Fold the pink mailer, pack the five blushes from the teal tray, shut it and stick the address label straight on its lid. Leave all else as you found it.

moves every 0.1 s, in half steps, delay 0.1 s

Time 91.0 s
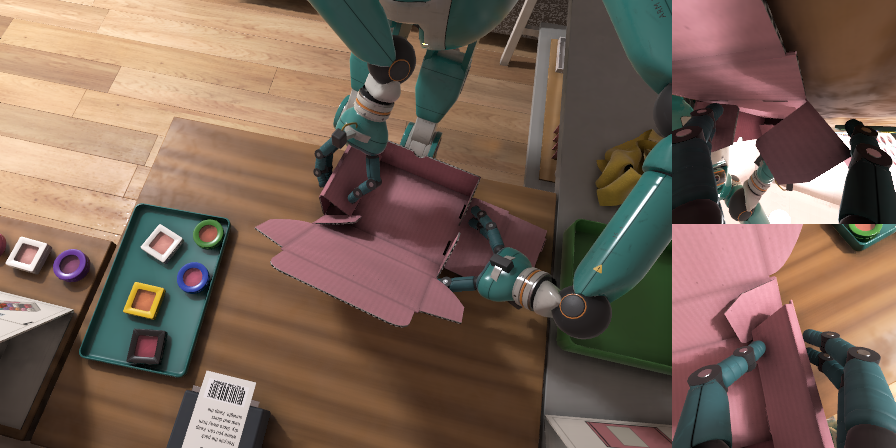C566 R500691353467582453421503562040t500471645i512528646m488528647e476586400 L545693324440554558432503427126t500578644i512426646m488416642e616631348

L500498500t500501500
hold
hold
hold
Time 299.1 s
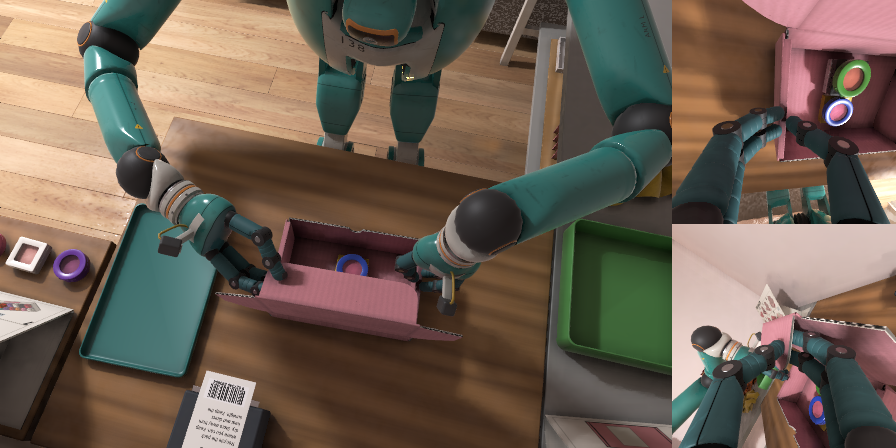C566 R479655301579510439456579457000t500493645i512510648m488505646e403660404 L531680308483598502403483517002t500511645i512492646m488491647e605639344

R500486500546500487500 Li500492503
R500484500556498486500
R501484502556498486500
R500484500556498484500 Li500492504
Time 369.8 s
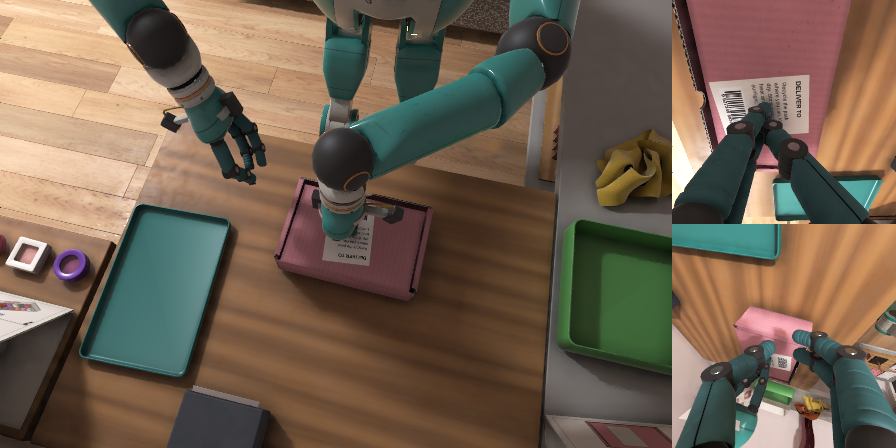C566 R464670350536589471509528596018t500482646i512517647m488518647e404581419 L501678324499600498475497403000t500479643i512477657m488477657e564625366

Lt500484489
hold
L499504498506500498500t500486490
L501504496517500494500t500485490
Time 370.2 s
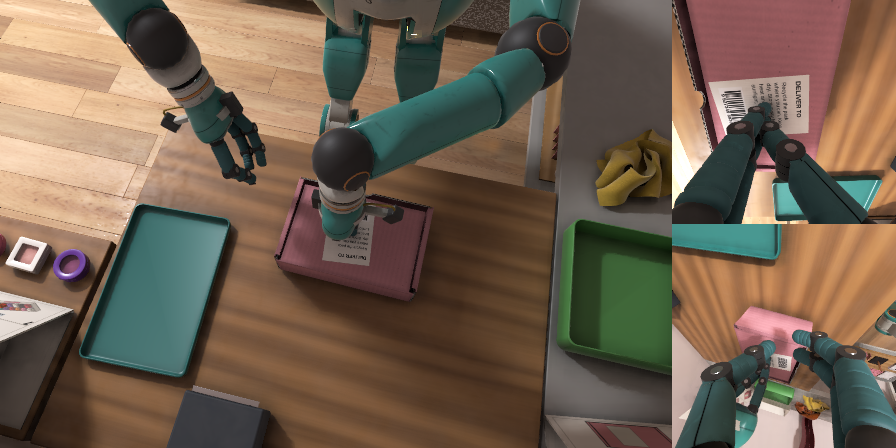C566 R464670350536589471509528596018t500482646i512517647m488518647e404581419 L501678324499600497475497403000t500477643i512477657m488477657e564625366

L502506493525500492500t500484488
L503504495525500494500t500485489
L502502499518500496500t500483488
L503502501510500497500t500484489
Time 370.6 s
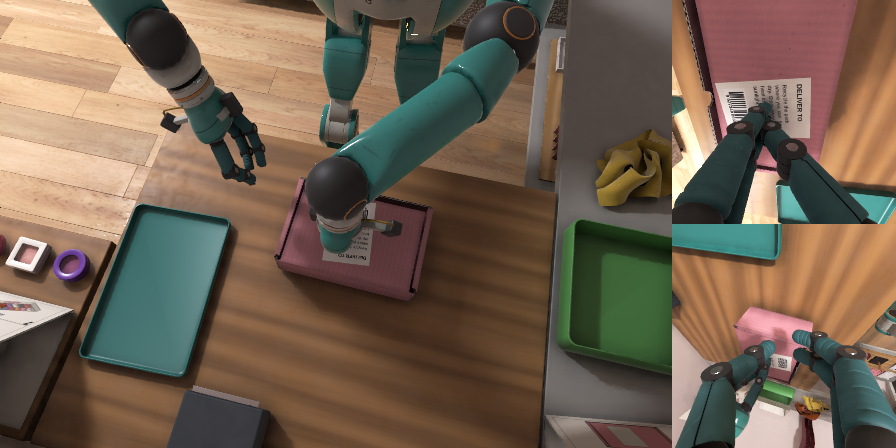C566 R464670350536589471509528596018t500482646i512517647m488518647e404581419 L501679323503599513475514404000t500478643i512477657m488477657e550621370

Lt500483488
Lt500485490
Lt500484489
Lt500486490
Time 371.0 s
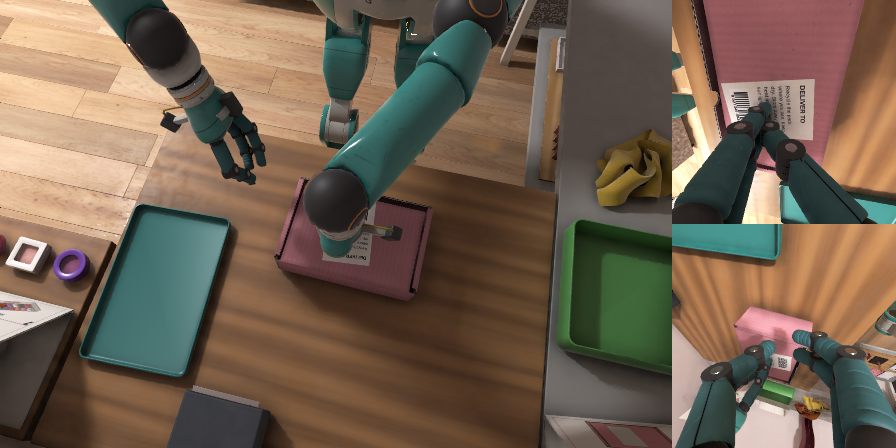C566 R464670350536589471509528596018t500482646i512517647m488518647e404581419 L501679324504598518475518405000t500477643i512477657m488477657e542618374

Lt500484489
Lt500486490
Lt500485490
L502500499
Lt500484488
Lt500486490
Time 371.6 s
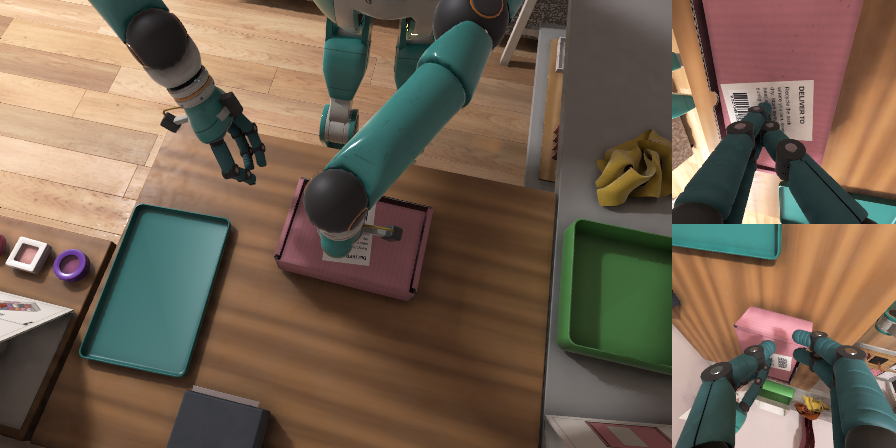C566 R464670350536589471509528596018t500482646i512517647m488518647e404581419 L501679323504598518475518405000t500477643i512477657m488477657e543618374

Lt500485489
hold
Lt500483488
L499498504500496500500t500484489
L504494511496494501500t500483488
L512494519496492501500t500484489
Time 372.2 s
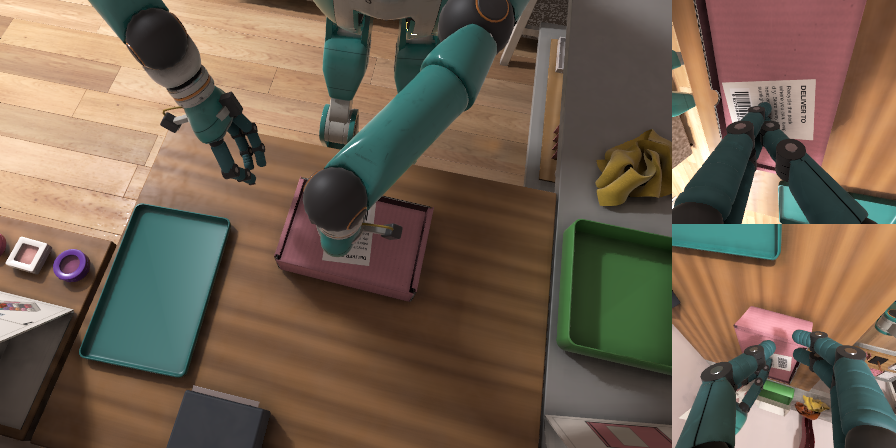C566 R464670350536589471509528596018t500482646i512517647m488518647e404581419 L501679324504598517477518404000t500477643i512477657m488477657e544619373

L517498526502494499500t500486490
L509502522506496500500
L503506516
L502508508502498499500t500485489
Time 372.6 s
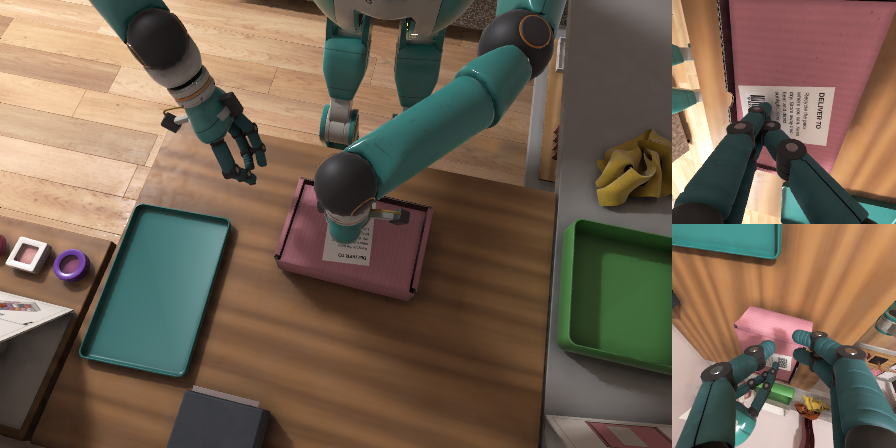C566 R464670350536589471509528596018t500482646i512517647m488518647e404581419 L504678329504598518480518404000t500478643i512477657m488477657e558624368

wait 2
Lt500483488
Lt500485489
Lt500484488
Lt500485490
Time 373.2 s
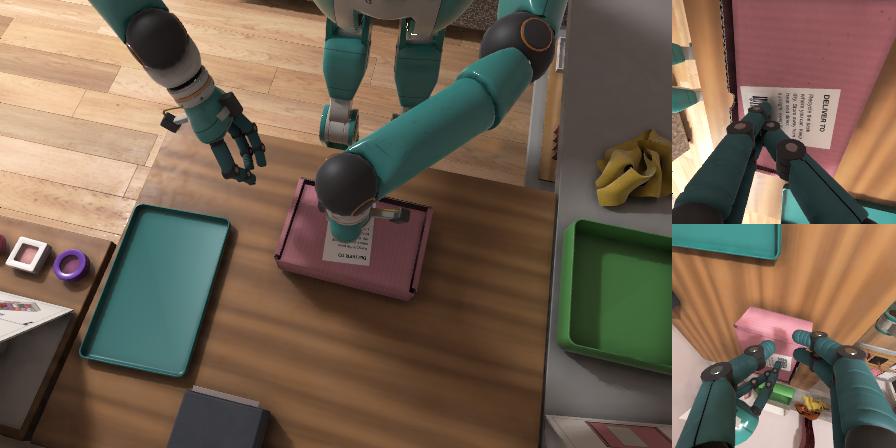C566 R464670350536589471509528596018t500482646i512517647m488518647e404581419 L504679329504598518481519404000t500477643i512477657m488477657e559625368

L500502500
L501506502
L501506502t500486490
L500506500t500484489
Lt500485490
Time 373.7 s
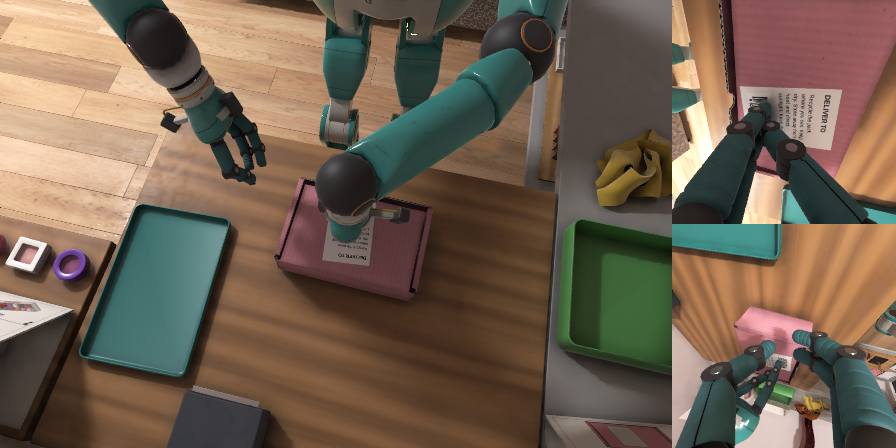C566 R464670350536589471509528596018t500482646i512517647m488518647e404581419 L504680329504598518481519404000t500477643i512477657m488477657e559625368

hold
Lt500487491
Lt500486490
Lt500486490
Lt500484489
Lt500485490
hold
Lt500484488
L498504501500502500500t500485490
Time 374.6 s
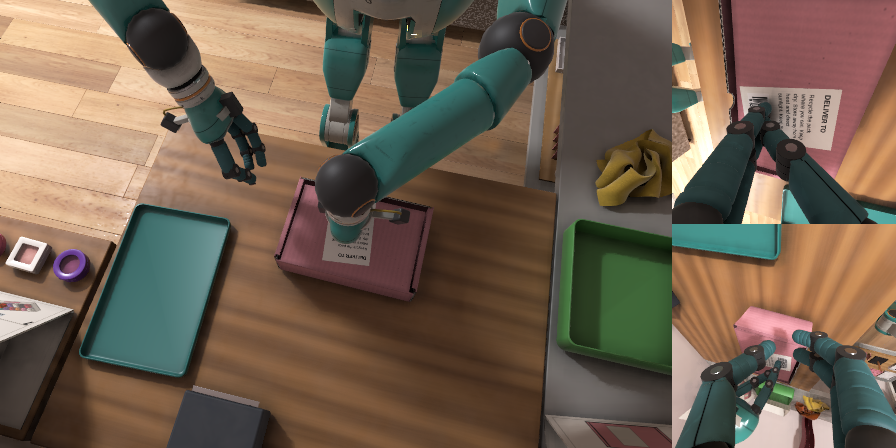C566 R464670350536589471509528596018t500482646i512517647m488518647e404581419 L504680329504598519481519404000t500477643i512477657m488477657e558625368

L496504501500504500500
L494504500500506500500t500484489
L494504500500506500500t500486490
L494506500498506501500
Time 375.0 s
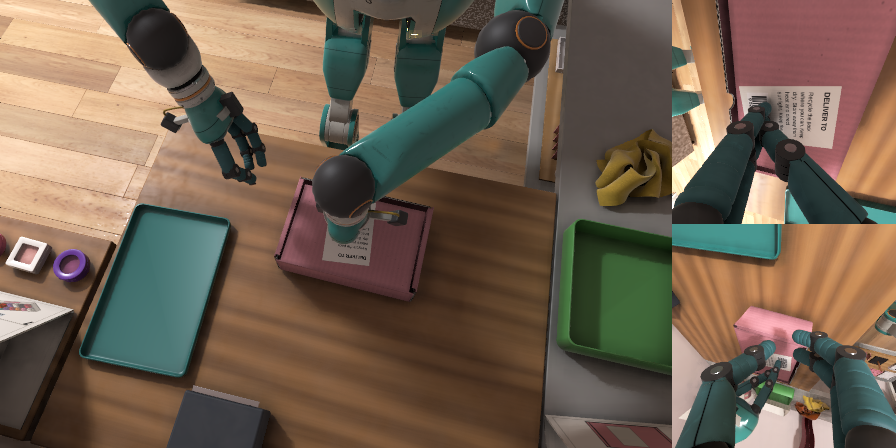C566 R464670350536589471509528596018t500482646i512517647m488518647e404581419 L503680329504598519478520405000t500476642i512477657m488477657e557624368

L494506500498506501500
L494506500
L494506500500504500500
L494506500500506500500
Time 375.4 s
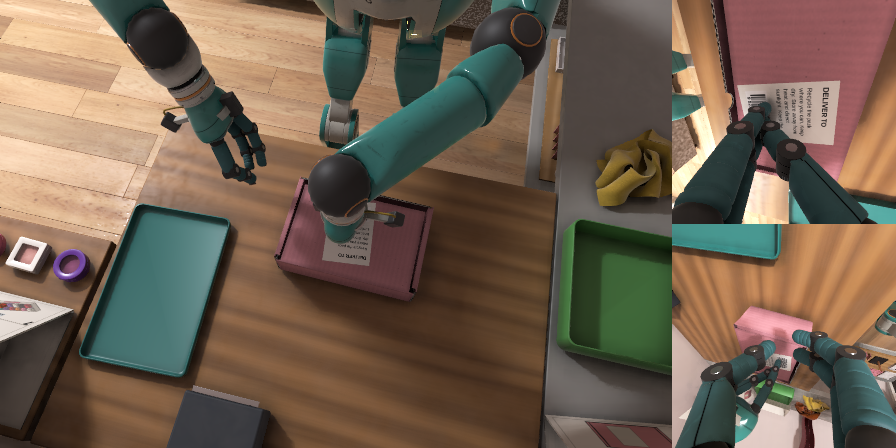C566 R464670350536589471509528596018t500482646i512517647m488518647e404581419 L503680329505598519474519405000t500477642i512477657m488477657e555624369

L494504500498506501500t500484489
L492504501498506501500t500486490
L493506498
L496506499500502500500t500484489
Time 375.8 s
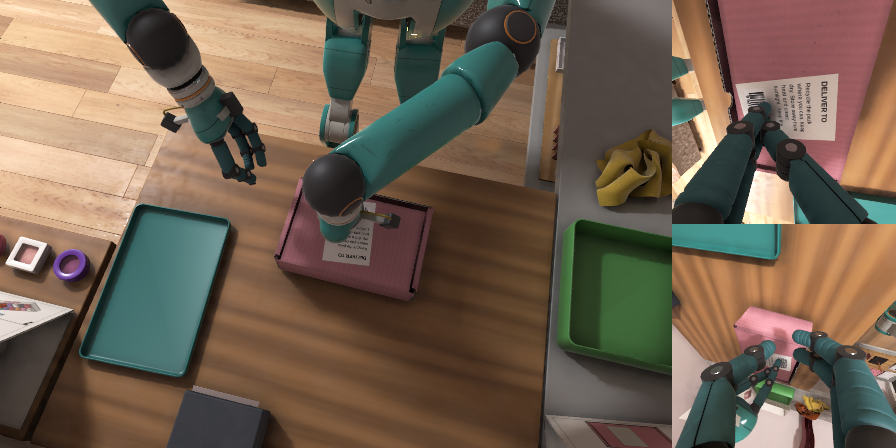C566 R464670350536589471509528596018t500482646i512517647m488518647e404581419 L501680330506598519470520407000t500477642i512477657m488477657e554623369

Lt500486490
L497504499
L497504499498500501500
Lt500484489
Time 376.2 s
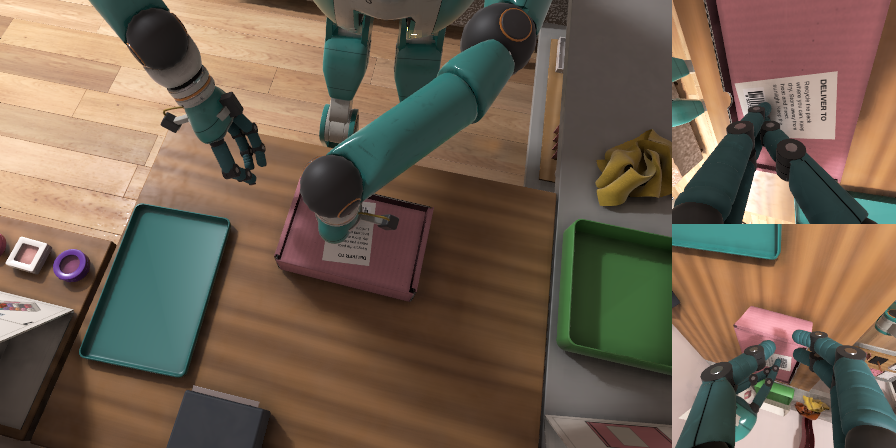C566 R464670350536589471509528596018t500482646i512517647m488518647e404581419 L501680329506598519469520407000t500477642i512477657m488477657e552623370

Lt500486490
L500502500
L503492501496500501500
L504478505492498502500t500484489
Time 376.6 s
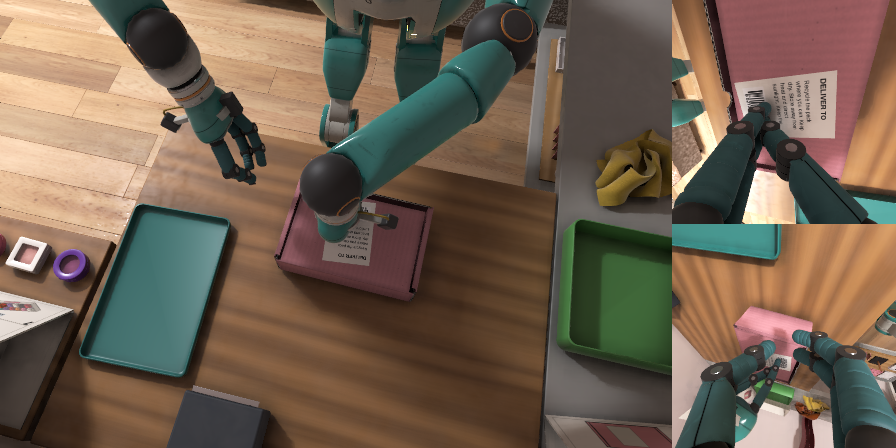C566 R464670350536589471509528596018t500482646i512517647m488518647e404581419 L501680330506598518469519407000t500477642i512477657m488477657e553623369

L509476510485496505500t500486490
L514484519477496507500
L518490524473496509500t500487491
L519488527470496510500t500486490
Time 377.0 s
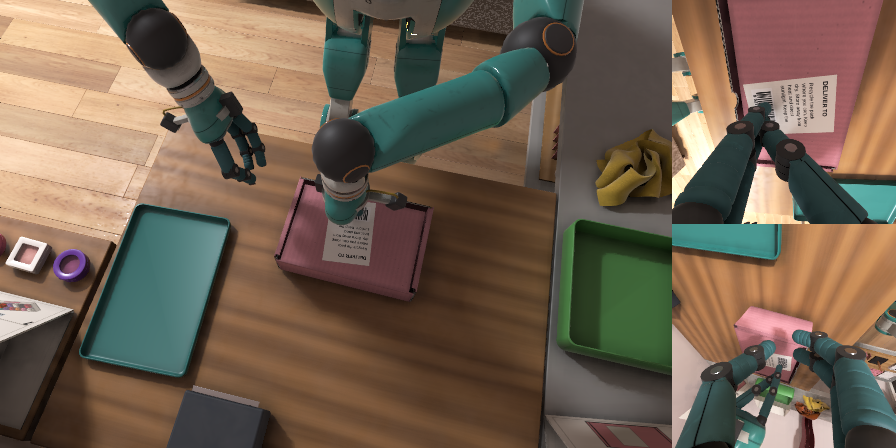C566 R464670350536589471509528596018t500482646i512517647m488518647e403581419 L503676332502600505471505404000t500477642i512477657m488477657e565625366

L523486533464494512500
L521488531466494511500
L511494520481498506500
hold
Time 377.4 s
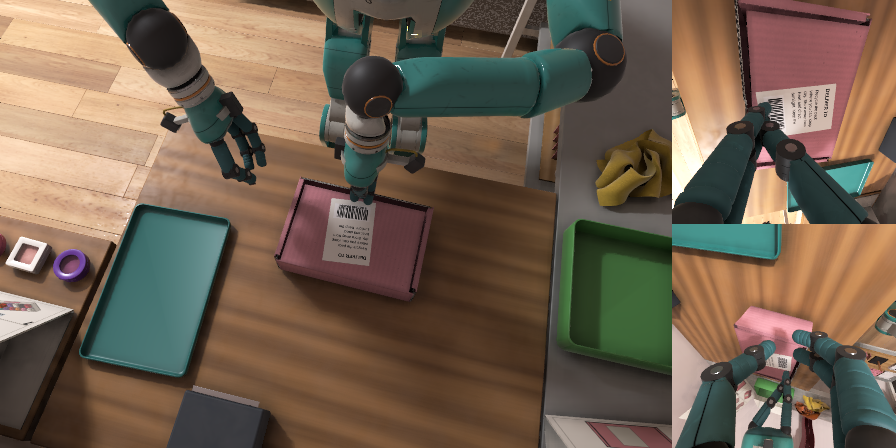C566 R464670350536589471509528596018t500482646i512517647m488518647e403581419 L508673338495598480475479405000t500477642i512477657m488477657e582629364

L498500501
hold
Lt500489492i500511498m500511498
Lt500510505i500497500m500498500
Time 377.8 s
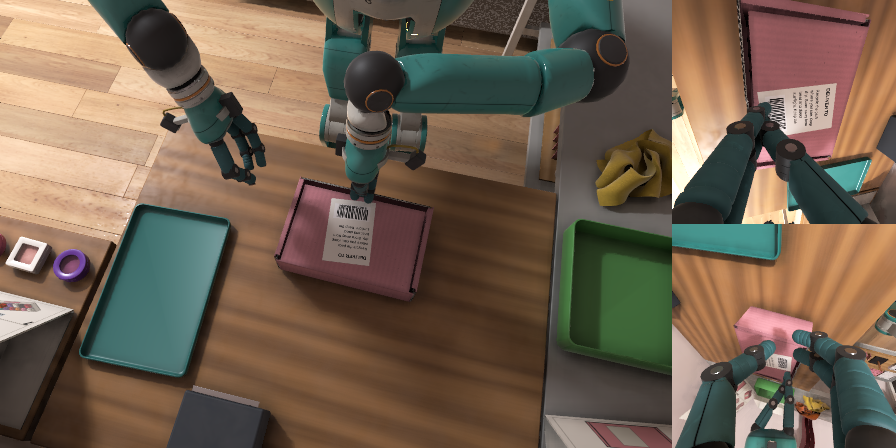C566 R464670350536589471509528596018t500482646i512517647m488518647e404581419 L508673338495598480475479405000t500477642i512477657m488477657e583629364

Lt500541513i500479499m500481499
Lt500573511i500457493m500459494
Lt500583501i500454490m500455491
Lt500556493m500470492
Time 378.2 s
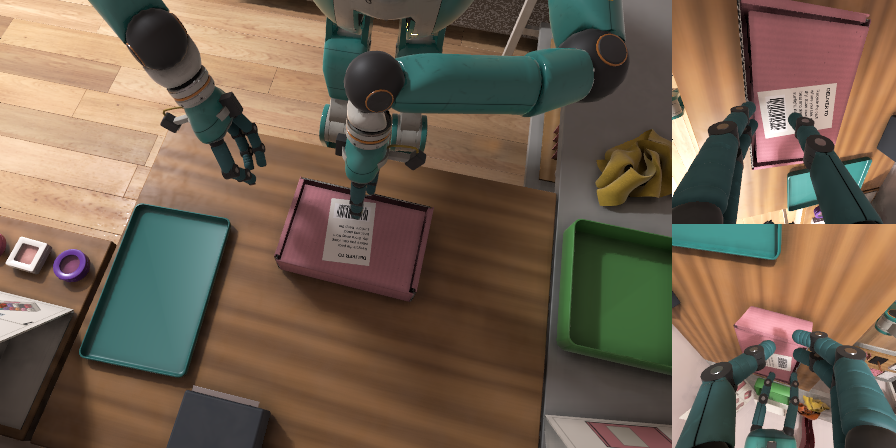C566 R464670350536589471509528596018t500482646i512517647m488518647e404581419 L508673338495598480475479405061t500529656i512450655m488452655e583629364

Li500483494m500482493
Lt500514494i500493497
Lt500508496
L500508500498500501500
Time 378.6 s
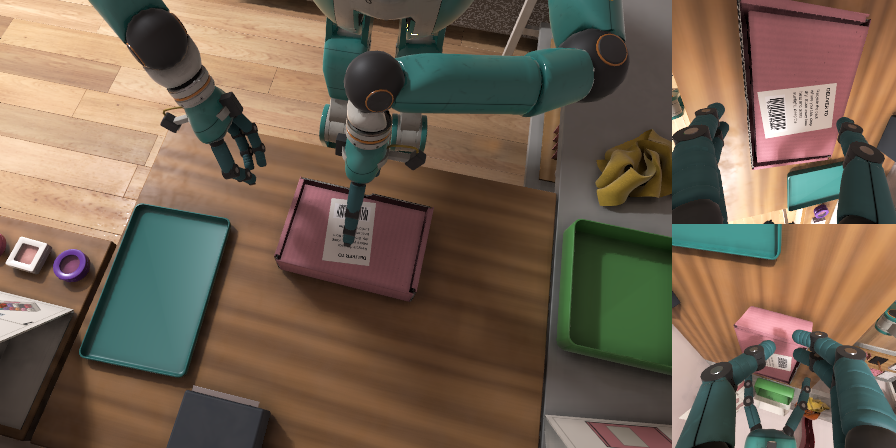C566 R464670350536589471509528596018t500482646i512517647m488518647e404581419 L508673338495598480475479405126t500572647i512427647m488428647e583629364

L502530499496500501500
L506548500494500502500
L506554500494500502500
L504544499494500502500
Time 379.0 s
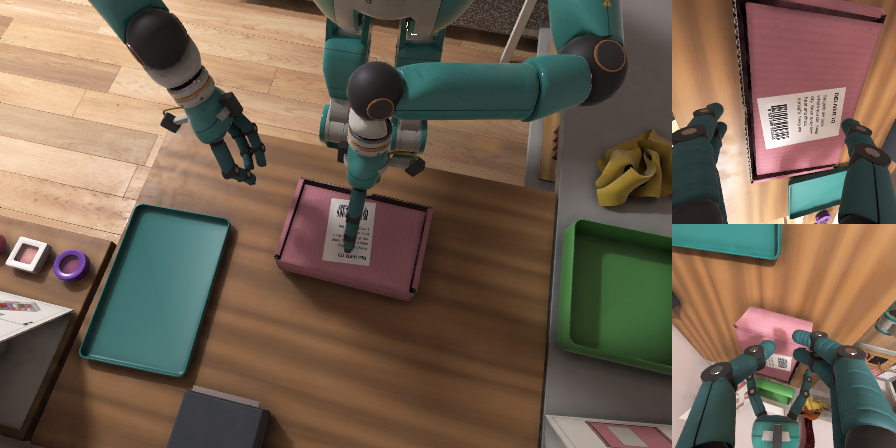C566 R464670350536589471509528596018t500482646i512517647m488518647e404581419 L508680338494597477475476406126t500575645i512426647m488426647e585632365

L502532499
L500518500
hold
hold
